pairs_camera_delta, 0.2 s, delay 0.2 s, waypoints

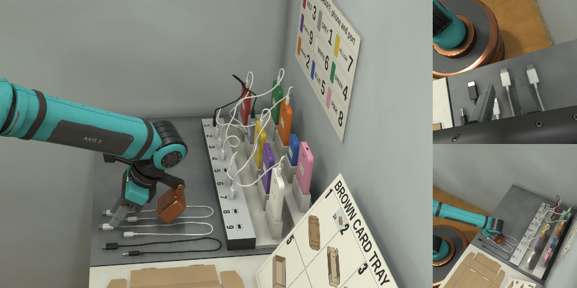R -231 164 1420, -53 72 44, -7 -56 83, 34. Base. Camera 976, 3 -83 -56

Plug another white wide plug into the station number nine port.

position x=-13 y=+17 z=+11 rotation rx=+0.0 ry=-0.4 rz=-0.2 grip=-5 | base forward=+0 left=+0 turn_left=+0.0
